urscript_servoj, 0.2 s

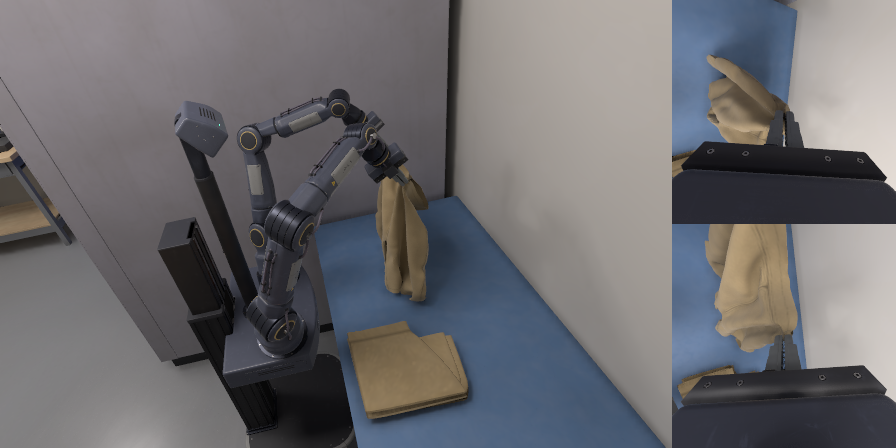R joints -32 24 15 66 -34 73 -46, 517 10 449, 54 19 -82, 84 -6 53, 2. L joints -41 8 -20 72 -27 71 106, 517 203 469, 59 0 -80, 80 0 59, 3. Torso joints 484. Base. Camera 234 -966 1049, 5 81 -58, 98 -17 -14
servoj([-0.5499, 0.4155, 0.2684, 1.1451, -0.5982, 1.2798, -0.8065]) # right
rq_move(250) # right
servoj([-0.7075, 0.1387, -0.3517, 1.2629, -0.4699, 1.2479, 1.8567]) # left
rq_move(247) # left
set_torso([0.484])
set_base([0.000, 0.000, 0.0000])

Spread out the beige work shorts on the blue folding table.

servoj([-0.5123, 0.4299, 0.3000, 1.1683, -0.5002, 1.2306, -0.8023]) # right
rq_move(252) # right
servoj([-0.7347, 0.1095, -0.3366, 1.2292, -0.5055, 1.2756, 1.8647]) # left
rq_move(244) # left
set_base([0.000, 0.000, -0.0004])
